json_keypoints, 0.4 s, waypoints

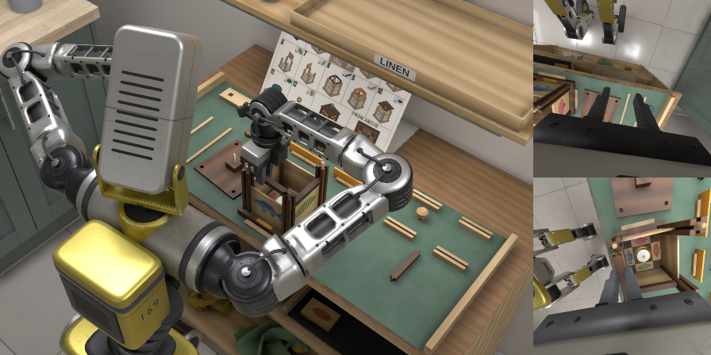R 358 -19 172, 0 7 -100, 100 -8 0, 13. L 278 222 211, 0 0 -100, 10 100 0, 42. Base. Camera -451 -618 1235, 55 40 -73, 59 -81 0
{"right": {"points": [357.4, -27.5, 292.0, 341.5, -17.9, 172.3, 374.3, -20.4, 172.3]}, "left": {"points": [278.0, 222.3, 330.7, 280.6, 253.1, 210.8, 274.7, 191.7, 210.7]}, "base": [0.0, 0.0, 0.000]}

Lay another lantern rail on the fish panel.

{"right": {"points": [357.6, -23.9, 286.2, 347.9, -17.9, 166.3, 367.8, -19.4, 166.3]}, "left": {"points": [278.1, 222.0, 330.7, 280.7, 252.8, 210.8, 274.7, 191.5, 210.7]}}
